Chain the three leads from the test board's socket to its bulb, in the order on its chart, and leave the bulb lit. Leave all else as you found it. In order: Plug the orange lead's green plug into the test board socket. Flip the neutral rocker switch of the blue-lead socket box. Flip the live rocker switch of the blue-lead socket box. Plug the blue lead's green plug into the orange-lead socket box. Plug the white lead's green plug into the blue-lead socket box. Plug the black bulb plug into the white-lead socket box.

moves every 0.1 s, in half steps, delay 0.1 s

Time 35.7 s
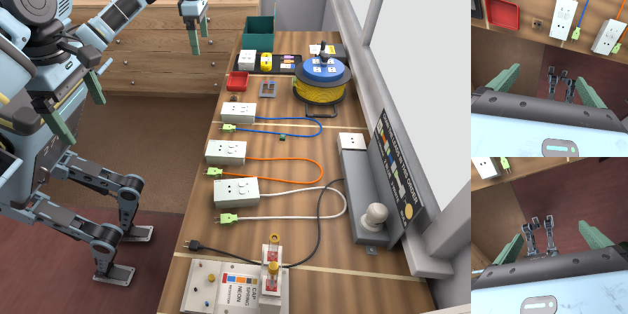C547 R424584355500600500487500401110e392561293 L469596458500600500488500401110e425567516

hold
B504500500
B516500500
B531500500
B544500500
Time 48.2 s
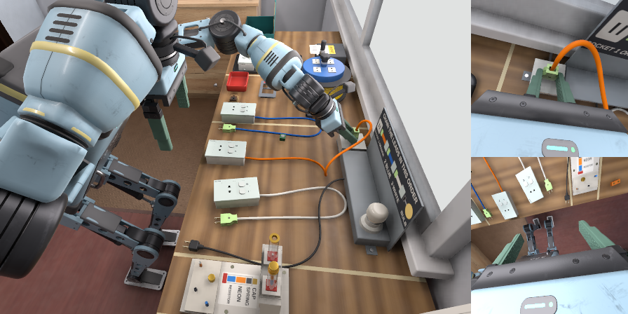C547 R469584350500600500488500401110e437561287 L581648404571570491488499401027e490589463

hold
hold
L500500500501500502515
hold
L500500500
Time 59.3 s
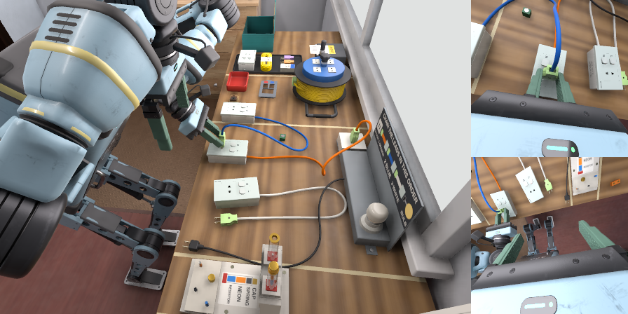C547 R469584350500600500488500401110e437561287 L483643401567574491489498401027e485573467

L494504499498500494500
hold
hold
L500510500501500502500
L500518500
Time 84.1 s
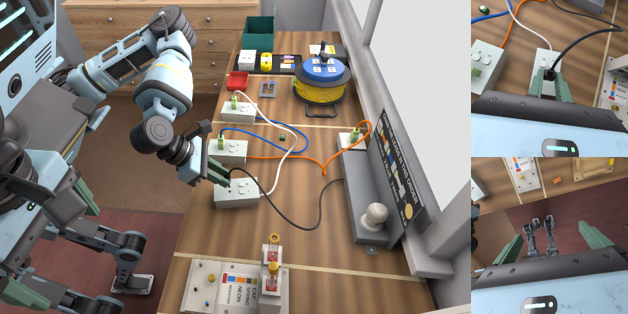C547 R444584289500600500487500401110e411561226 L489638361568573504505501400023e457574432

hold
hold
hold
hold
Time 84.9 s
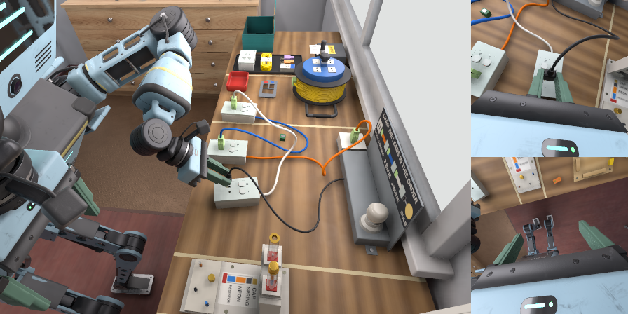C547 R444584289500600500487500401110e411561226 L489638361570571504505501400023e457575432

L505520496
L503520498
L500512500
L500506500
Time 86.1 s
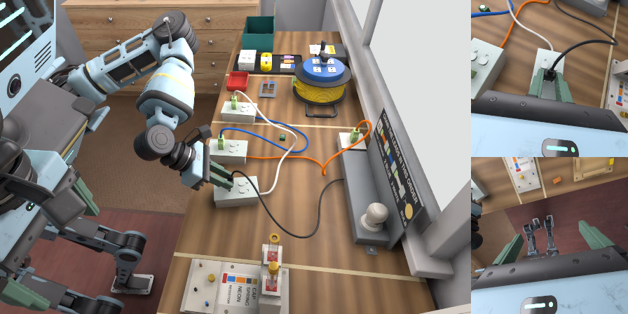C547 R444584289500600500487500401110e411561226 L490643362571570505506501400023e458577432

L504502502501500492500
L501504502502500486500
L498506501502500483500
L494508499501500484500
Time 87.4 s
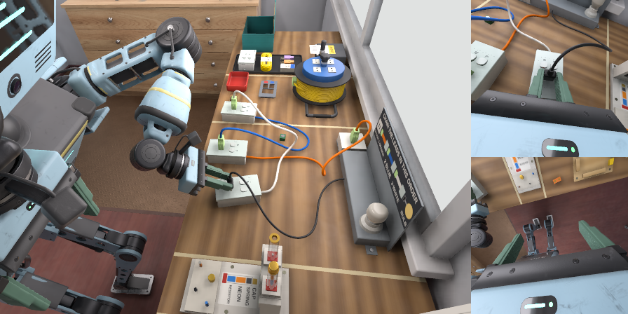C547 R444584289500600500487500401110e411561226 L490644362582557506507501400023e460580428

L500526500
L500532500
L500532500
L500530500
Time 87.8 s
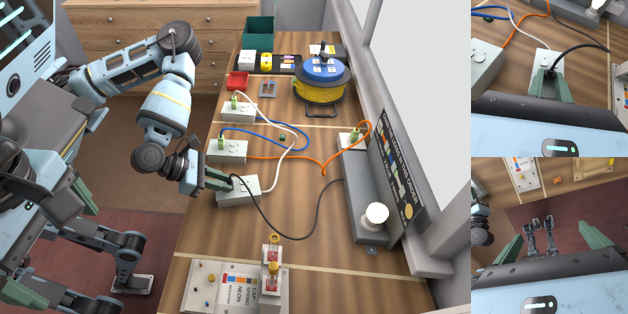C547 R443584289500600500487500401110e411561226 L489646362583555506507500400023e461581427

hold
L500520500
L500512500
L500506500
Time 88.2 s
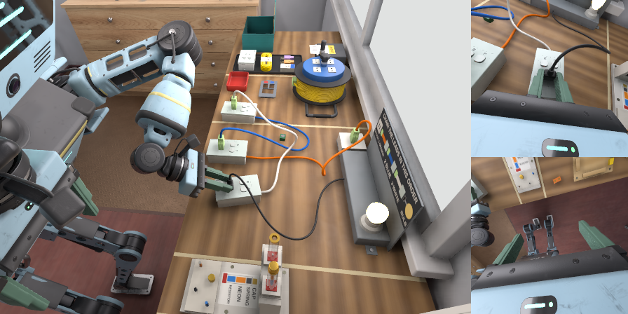C547 R444584289500600500487500401110e411561226 L489646362583555506507500400023e461582427

L500502500
hold
hold
L500502500501500502500
L500502500501500502519
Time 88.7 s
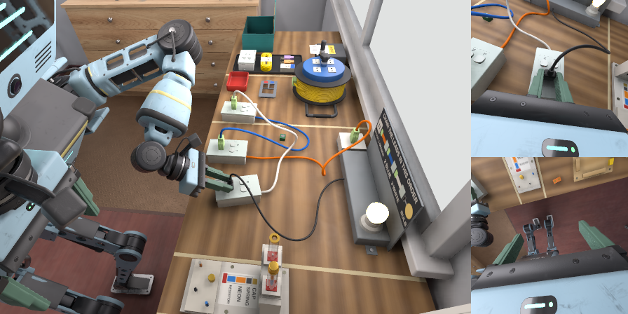C547 R444584289500600500487500401110e411561226 L490646362582557506507500400023e460581428

hold
hold
hold
L492496499499500506500e497490502
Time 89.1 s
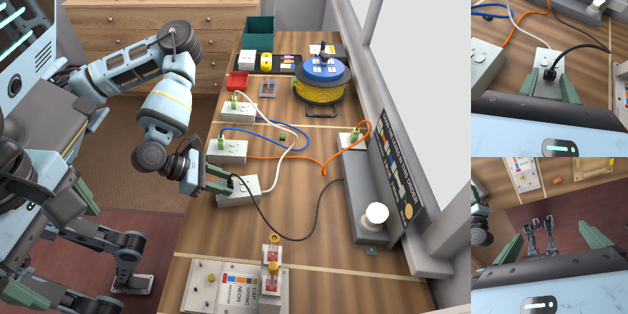C547 R444584289500600500487500401110e411561226 L490646362582557506507501400042e460581427

L476490498498500514500e492480506
L463482498498500524518
L455474496500500533500
L460468497498500537500
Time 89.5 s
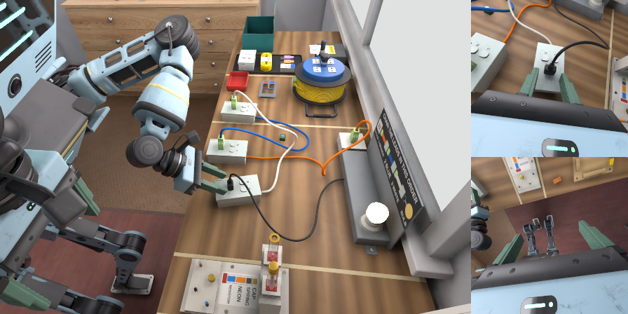C547 R444584289500600500487500401110e411561226 L485644362576565505506501400045e459578429

L473464498496498538500
L484462499497498540500
L489460498497500540500
L490458497498500537500
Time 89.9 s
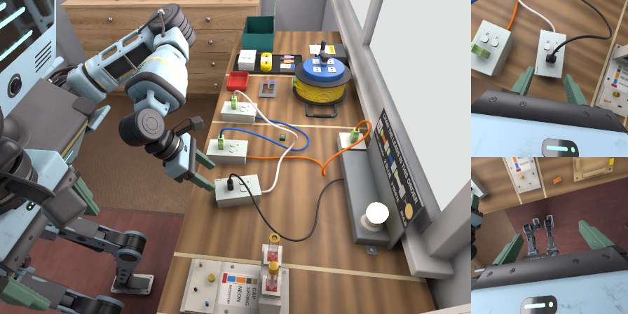C547 R444584289500600500487500401110e411561226 L479636362554584505507501400060e455573435

L490456497498500537500
L492460499498500534500
L493470500498500527500
L496482501498500517500
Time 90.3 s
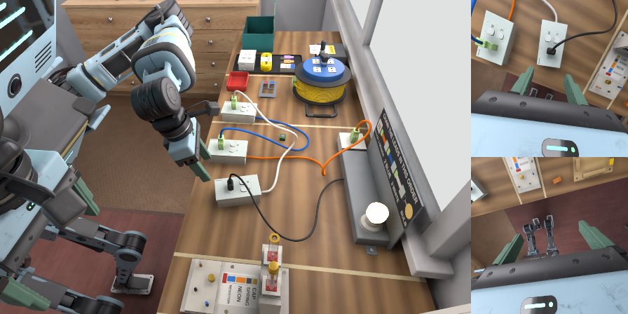C547 R444584289500600500487500401110e411561226 L477627361530595503506501400060e454571437

hold
hold
hold
hold
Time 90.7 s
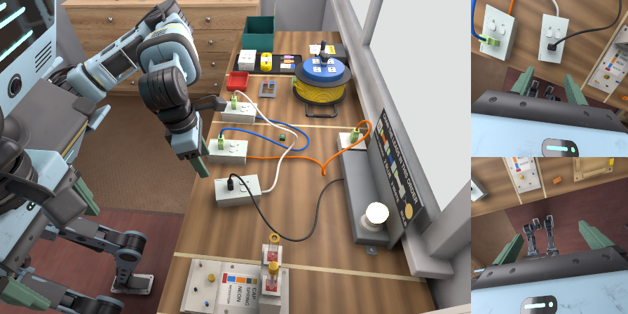C547 R444584289500600500487500401110e411561226 L476625361522597502506501400060e453572437

hold
hold
hold
hold
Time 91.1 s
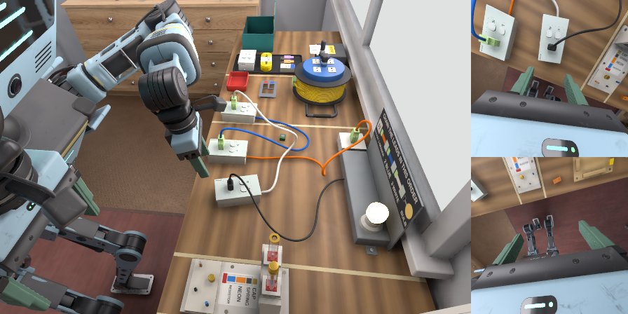C547 R444584289500600500487500401110e411561226 L476625361522597502506501400060e453572437

hold
hold
hold
hold
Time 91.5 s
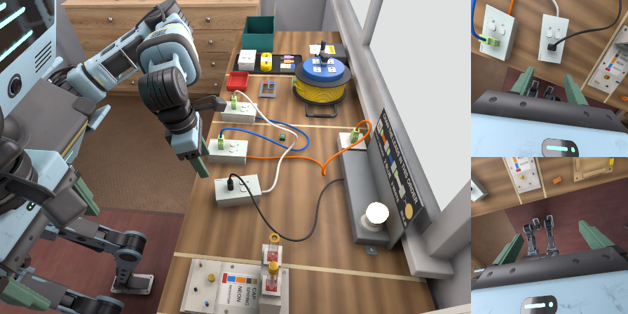C547 R444584289500600500487500401110e411561226 L476625361522597502506501400060e453572437

done
